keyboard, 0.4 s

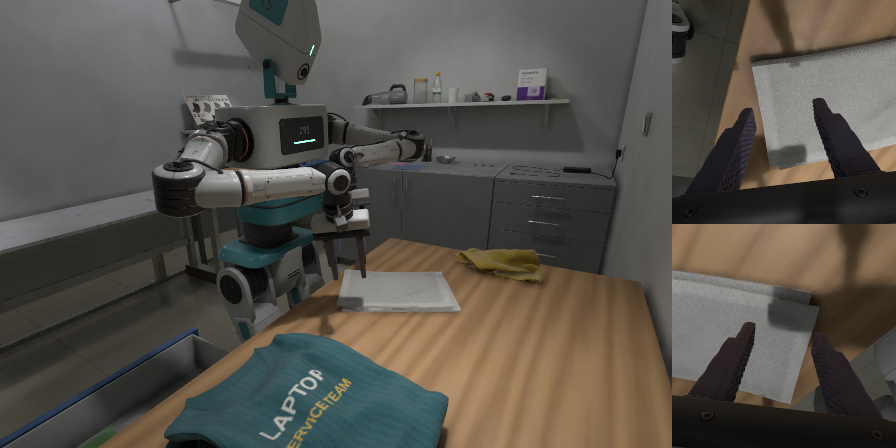R 21 397 828, 12 97 23, -99 10 10, 58. L 35 397 998, 8 96 -25, 99 -10 -7, 59. Base. Camera 1299, -1 31 95, 100 3 0

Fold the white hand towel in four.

R> a6 f31 w14 k3 e1 x3 L> a2 f32 w5 i3 e1 x5
